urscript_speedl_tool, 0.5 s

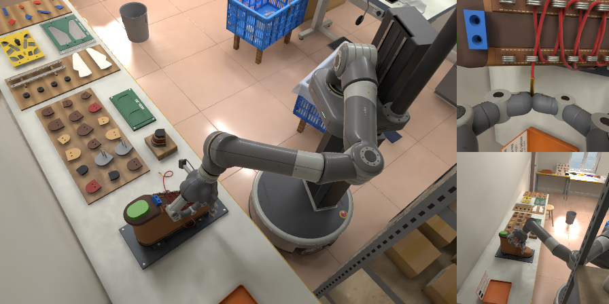R -92 944 410, -42 85 -31, 68 52 51, 0, tips 0 -12 157, 30 106 171, 0 8 160, -30 106 170. Base. Camera 1128, 4 82 57, 100 -5 0

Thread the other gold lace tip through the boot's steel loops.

speedl(in_tool([-0.011, 0.036, -0.016, -0.04, 0.00, -0.28]), a=5)
rq_move(255)
set_thumb([0.000, 0.000, 0.000])
set_index([0.000, -0.006, 0.005])
set_middle([0.000, -0.003, -0.001])
set_ring([0.000, -0.010, 0.007])
set_base([0.000, 0.000, 0.000])
